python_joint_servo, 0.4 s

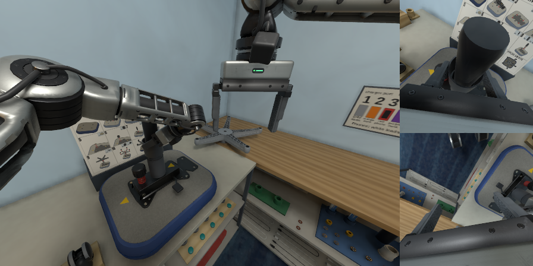R joints 134 25 -103 89 -50 98 -117, 395 -84 431, 0 0 -100, 0 100 0, 110. L joints 114 6 -126 74 -100 103 128, 559 193 290, 27 78 -57, 94 -33 0, 69. Torso joints 384. Base. Head 2 27. Camera 132 3 546, 89 3 -46, 3 -100 0
right.servo_j([2.345, 0.432, -1.792, 1.562, -0.877, 1.705, -2.044])
right.gripper.move(0.110)
left.servo_j([1.985, 0.110, -2.199, 1.296, -1.747, 1.790, 2.234])
left.gripper.move(0.069)
torso.move(0.384)
base.move(0.000, 0.000, 0.000)
head.move(0.031, 0.474)

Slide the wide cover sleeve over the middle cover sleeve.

left.servo_j([1.974, 0.109, -2.202, 1.296, -1.752, 1.784, 2.242])
left.gripper.move(0.068)
